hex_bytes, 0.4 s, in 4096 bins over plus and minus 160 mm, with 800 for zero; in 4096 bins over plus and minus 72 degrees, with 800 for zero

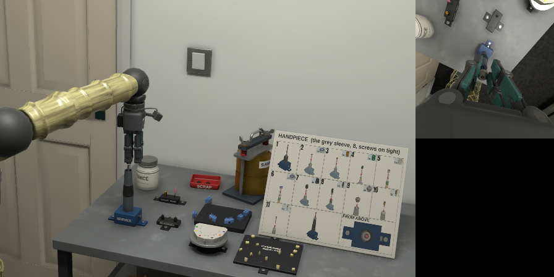R -194 667 1673, 0 100 0, -2 0 -100, 21. Base. Camera 896, 2 34 94, 100 -5 0

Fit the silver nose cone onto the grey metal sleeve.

7FC80690A800800800FFF800800800
